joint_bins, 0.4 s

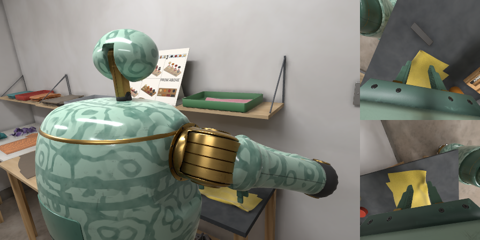R joints 67 34 -80 103 100 -108 13, 435 -139 51, 0 0 -100, -100 2 0, 36. L joints 94 15 -114 93 108 -77 34, 441 48 50, 0 1 -100, 92 39 0, 44. Torso joints 365. Base. Camera -308 -470 613, 74 61 -28, 61 -79 -9

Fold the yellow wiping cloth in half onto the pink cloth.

129 129 131 116 129 131 121 84 128 119 127 103 140 129 165 102 128 128 128 128
